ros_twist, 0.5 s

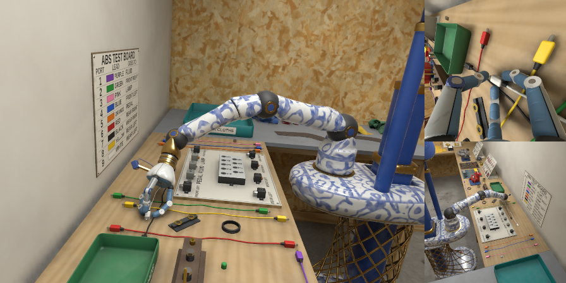R 710 364 21, 19 72 -67, -17 -65 -74, 26, tips 0 -22 147, 19 11 147, -18 9 146. Base. Camera 524 1164 516, 2 -95 -31, -100 -5 8

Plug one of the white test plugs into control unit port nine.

twist: {linear: {x: 0.000, y: -0.001, z: 0.000}, angular: {x: 0.00, y: 0.00, z: 0.00}}
gripper: {position: 0.017}
thumb: {thumb_x: 0.000, thumb_y: 0.010, thumb_z: 0.000}
index: {index_x: -0.010, index_y: -0.006, index_z: 0.000}
middle: {middle_x: 0.010, middle_y: -0.005, middle_z: 0.002}
cmd_vel: {linear: {x: 0.000, y: 0.000}, angular: {z: 0.000}}
